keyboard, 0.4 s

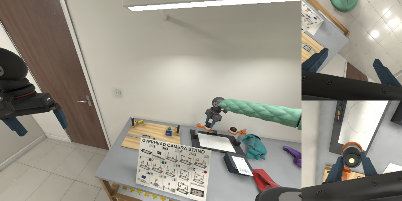R 489 592 630, -5 100 1, 30 2 -95, 41. L -371 258 255, 0 100 0, -96 0 -29, 110. Base. Camera 797, 0 50 87, 100 0 0

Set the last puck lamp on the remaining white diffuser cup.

R> a1 f9 w1 x10
